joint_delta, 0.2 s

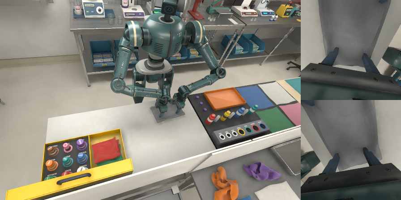R joints 52 25 -87 101 57 -85 -13, 346 -57 17, -6 -1 -100, 100 0 -6, 73. L joints 54 29 -91 105 58 -82 -13, 338 79 17, -6 1 -100, -100 2 6, 73. Torso joints 489. Base. Camera 931 -417 961, -57 27 -77, 27 95 13

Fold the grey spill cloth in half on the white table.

R496502497510496498508505 L496503497511493499508505 B500500500
